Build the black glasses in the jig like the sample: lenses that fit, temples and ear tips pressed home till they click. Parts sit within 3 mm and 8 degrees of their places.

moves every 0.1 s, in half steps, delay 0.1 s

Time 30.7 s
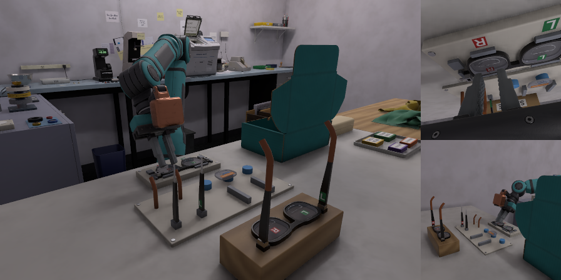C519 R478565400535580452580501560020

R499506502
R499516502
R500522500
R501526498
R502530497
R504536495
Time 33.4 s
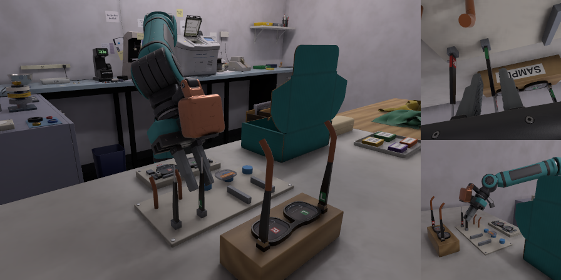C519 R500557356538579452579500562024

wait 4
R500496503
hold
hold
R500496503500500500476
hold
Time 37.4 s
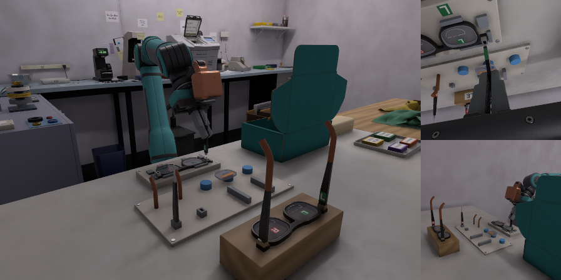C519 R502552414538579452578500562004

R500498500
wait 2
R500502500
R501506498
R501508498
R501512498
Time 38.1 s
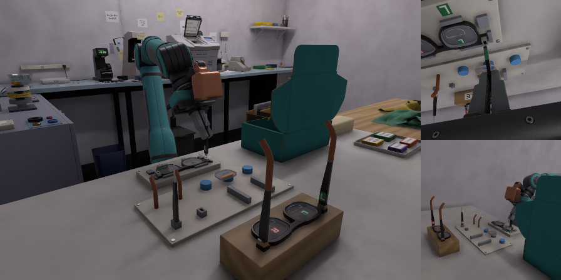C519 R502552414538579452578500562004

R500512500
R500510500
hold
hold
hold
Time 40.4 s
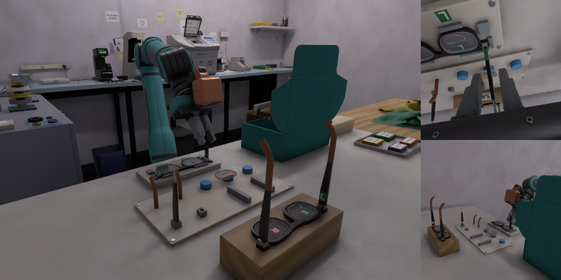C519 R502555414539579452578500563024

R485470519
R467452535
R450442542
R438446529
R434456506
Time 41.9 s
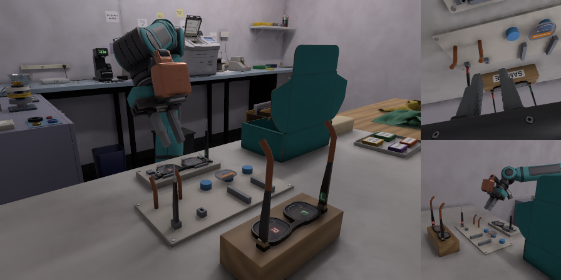C519 R485545380539578452578500563024

R506524371
R510528375
R516534393
R521542415
R522542441
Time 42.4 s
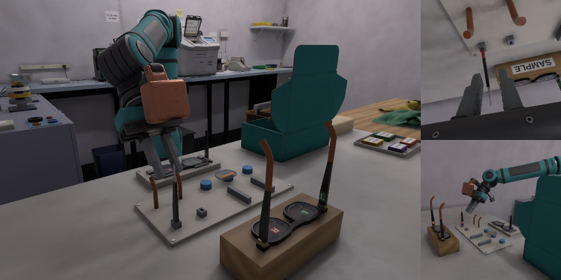C519 R487551354539578452578499562024

R520538462
R515526478
hold
hold
hold
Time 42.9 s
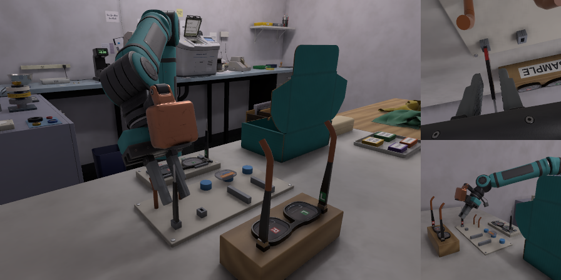C519 R490557347539578451578500562024

hold
hold
R500498503
R499496504
hold
hold
R500498503
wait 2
R500498503500500500476
hold
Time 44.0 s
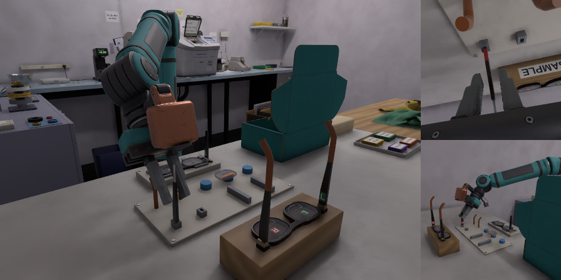C519 R490557348539578451578500562024

hold
hold
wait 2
R500482503
R498464506
R491450528
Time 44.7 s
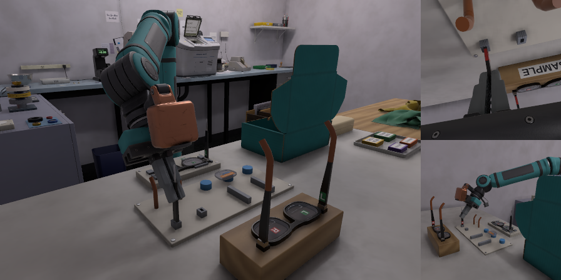C519 R490557348539578451578500562004

R481446556
R470458586
R461472607
R457486619500498500500
R456492623
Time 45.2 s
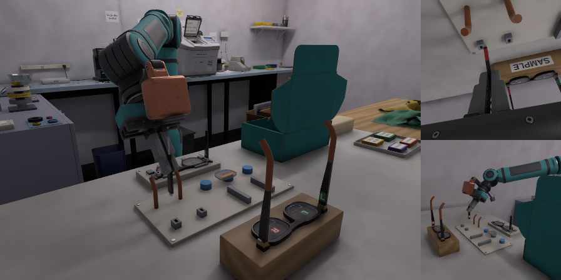C519 R486549359539578451578500562004

R455494625
R457496622
R460502611
R466512596
R477522564
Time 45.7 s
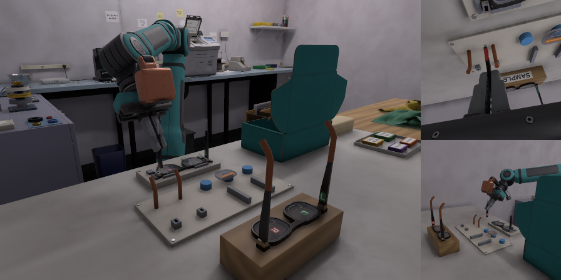C519 R477548384540577451578500563004

R488528534
hold
R497512503
hold
hold
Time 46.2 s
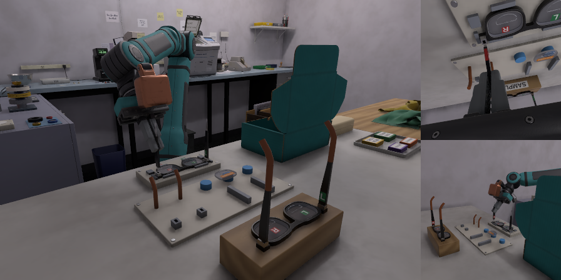C519 R474552392540578451578500563004

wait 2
R500502500
R500506500
R500510500
R499512502499500502500
R499512502
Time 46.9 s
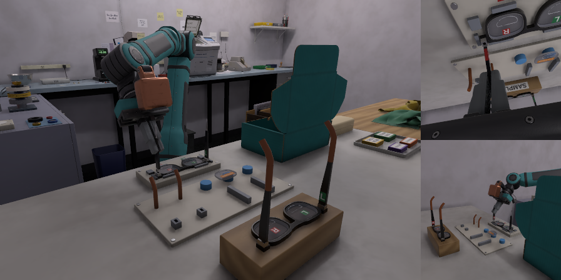C519 R474553392540578451578500563004

hold
hold
hold
hold
R500508500
R501518498
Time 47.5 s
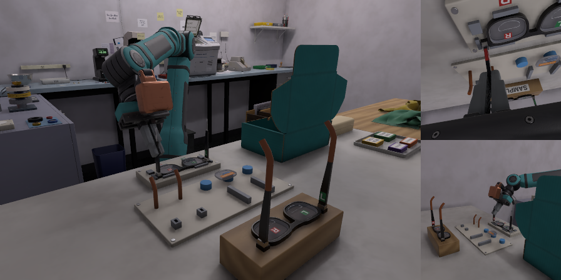C519 R474555392539578451578500563004

R503528497
R504534495
R505536494
R505534494
R504526495
R503518497
R501510498
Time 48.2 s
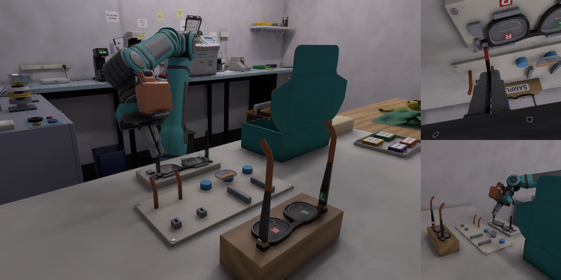C519 R474555392539577450578501563004

R500502500
hold
R500500500503500500520
hold
hold
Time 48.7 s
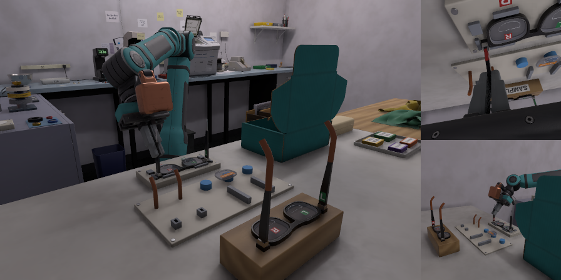C519 R474555392539578451578500563005

R499500502500500500500
hold
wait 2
R492484509
R486468517500502500500
R484442520500508500500
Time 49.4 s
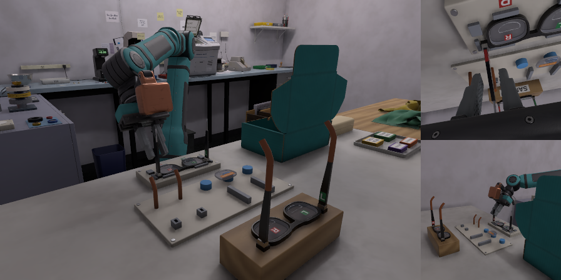C519 R474555392539578451578500563024

R485420516500518500500
R496410499500530500500
R508414483500538500500
R519430472500544500500
R522450467500546500500
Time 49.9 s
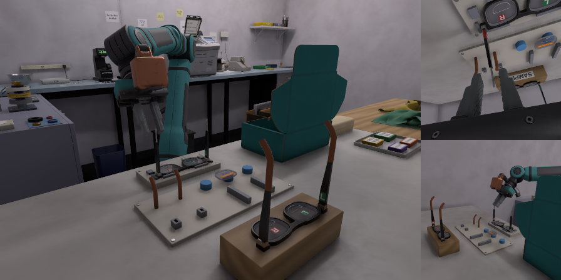C519 R472541393532578446586500551024

R523478464500548500500
R522502464500548500526
R523518464500548500500
R525526463501546498500
R526530462500546498500
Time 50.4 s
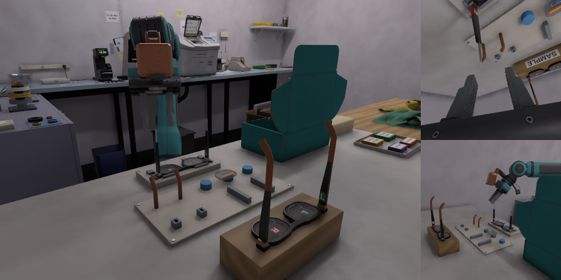C519 R477537386512579440598500520050

R525532463498546498500
R525536464500548500500
R524540464500548500500
R524548464500548500500
R526554464500548500500
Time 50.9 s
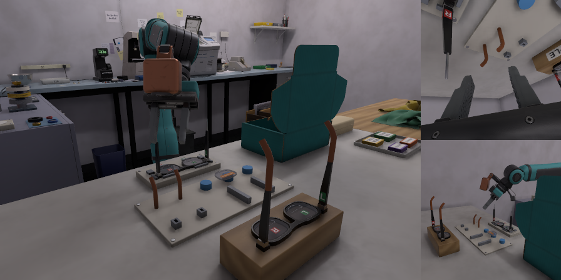C519 R482544379492579440599500487050

R522556469500544500500
R521552471500540500500
R516542478500532500500
R511530485500522500500
R506516493500512500500
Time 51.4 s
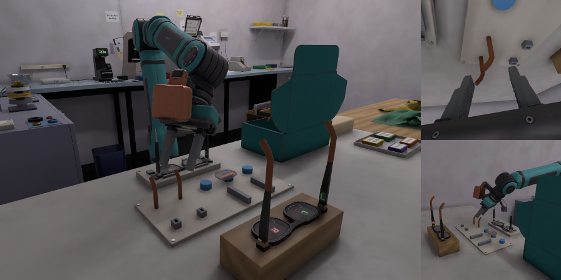C519 R487555372475579445591500458050

R502506499
R501502502500502500500
hold
hold
R498498501
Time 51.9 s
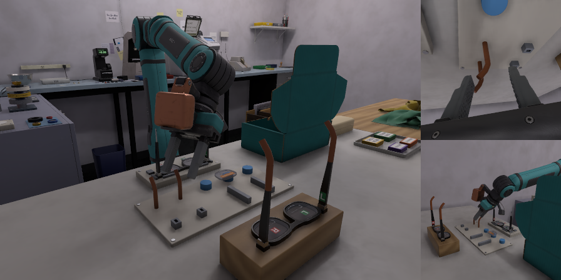C519 R488557371472579446588500453050

hold
hold
R498498501
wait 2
R498510501
R498524501500502500500
R499540503
R499550503
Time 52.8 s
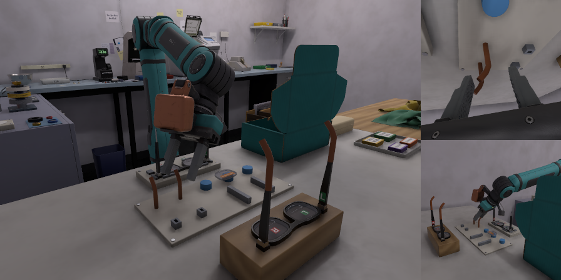C519 R487559371471579446588500453050

R499546503
R499538503
R498522501
hold
hold
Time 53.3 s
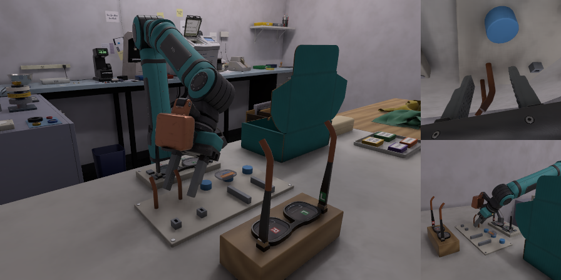C519 R487568371471579446588500452050

hold
R501498502500502500460
R501498502500502500460
R501498502500500500460
R499498503500500500478
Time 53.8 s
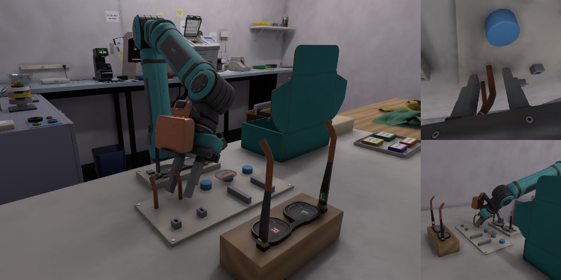C519 R487568371471579447588500452022

hold
hold
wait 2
R498480501
R498458501
R499426503
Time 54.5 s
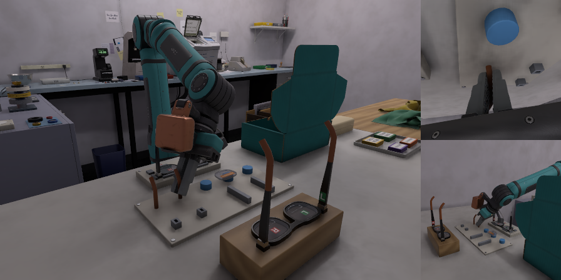C519 R487567371471579447588500452007

R495404507
R482394526
R465394549498498501500
R449400569
R442404582499496498500
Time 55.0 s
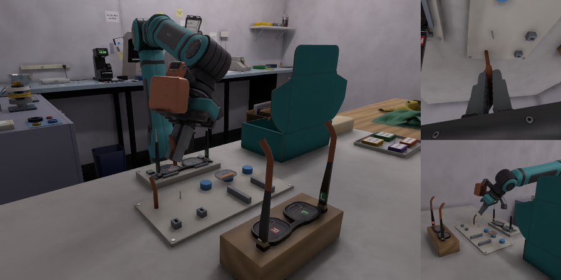C519 R484548375471579446588500452007

R442414582
R446424577500498500500
R460454557
R474484536
R487504518
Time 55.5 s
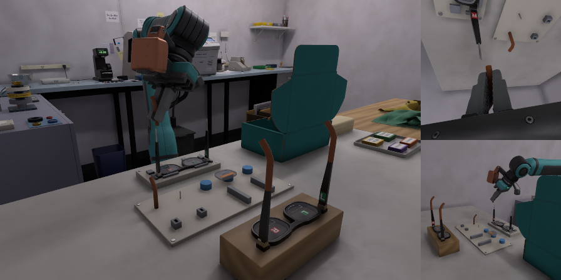C519 R473533390472579445589499454007

hold
hold
hold
R500498500
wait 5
R503502501
R503506501
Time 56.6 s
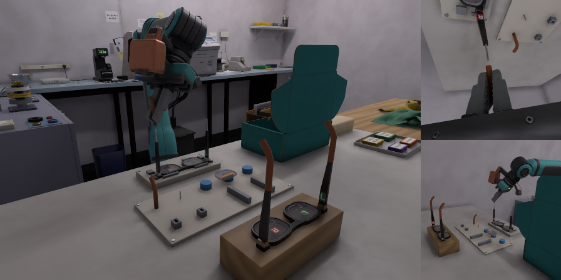C519 R472534391472579446589500454007

R503510501
R500512500
R498512501
R498510501
hold
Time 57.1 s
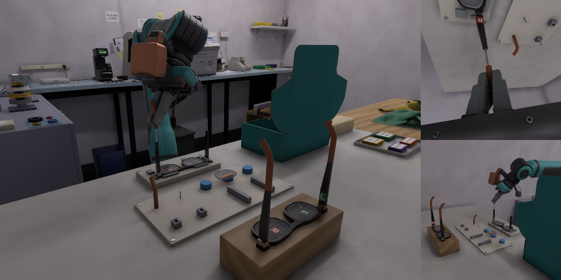C519 R473536391472579446589499454007

hold
hold
R501500502
R501510502
R501522502
R500534500
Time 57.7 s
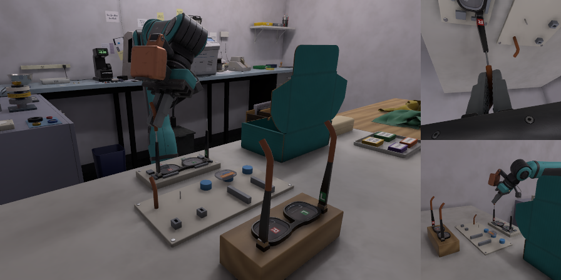C519 R473538391472579446589500454007

R500538500
R497538499
R496534497
R496528497
R497536495
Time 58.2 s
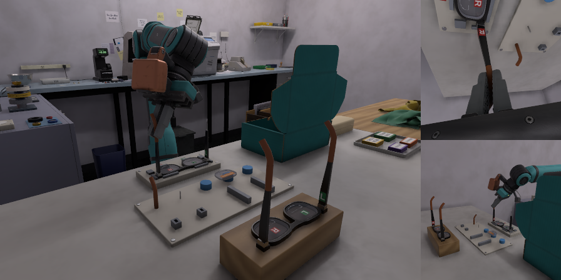C519 R473544391472579445589499454007

hold
hold
R497526495
R498516496
R499508498
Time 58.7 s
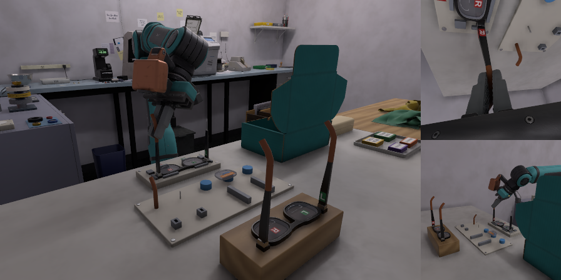C519 R473544391472578444589499454007

R500502500
hold
R500500500502500499519
hold
hold
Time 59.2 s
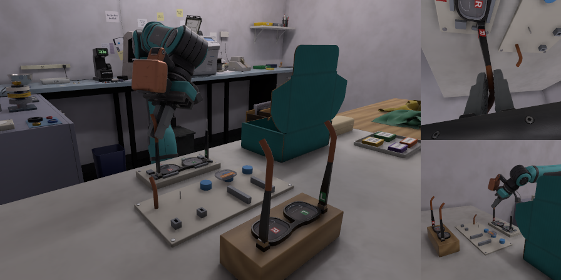C519 R473544391472579445589499454022

hold
R499498503
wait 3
R506484511
R512468523500498500500
R529448543500492500500
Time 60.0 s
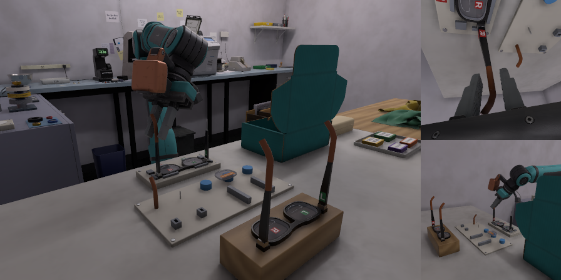C519 R473544391472579446589499454026

R547438561500482500500
R565440570500470500500
R571450566500460500500
R565460540500454500500
R551468505502450499507
